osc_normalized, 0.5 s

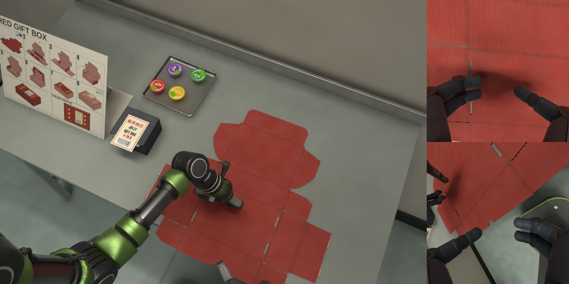R 286 -54 51, 40 36 -84, -48 -71 -52, 48, tips 0 -33 130, 12 32 131, -12 32 131. L 481 67 24, 7 0 -100, 1 -100 0, 48, tips 0 33 130, 12 -32 131, -12 -32 131. Base. Camera 145 -101 1147, 40 21 -89, 42 -91 -2

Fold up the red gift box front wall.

[0.071, 0.009, -0.326, 0.000, 0.000, 0.000, 0.23, 0.000, 0.000, 0.000, 0.000, 0.000, 0.000, 0.000, 0.000, 0.000, -0.001, -0.006, -0.188, -0.012, -0.004, 0.001, 0.23, 0.000, 0.000, 0.000, 0.000, 0.000, 0.000, 0.000, 0.000, 0.000, 0.000, 0.000, 0.000]
